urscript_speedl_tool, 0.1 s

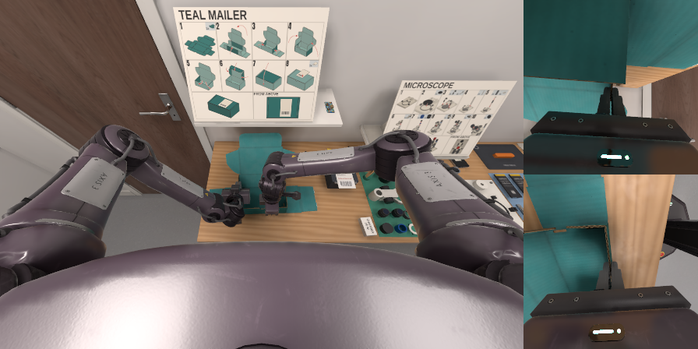R 36 708 244, 0 100 -2, 2 -1 -100, 2. L -105 704 353, -2 56 83, -100 0 -3, 3. Base. Head 0 60. Camera 773, 0 87 50, 100 0 0

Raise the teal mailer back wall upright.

speedl(in_tool([0.001, 0.004, -0.002, 0.00, 0.00, 0.00]), a=5) # right
rq_move(255) # right
speedl(in_tool([0.068, 0.002, -0.012, 0.00, 0.00, 0.00]), a=5) # left
rq_move(255) # left
set_base([0.000, 0.000, 0.00])
set_head([0.00, 0.00])
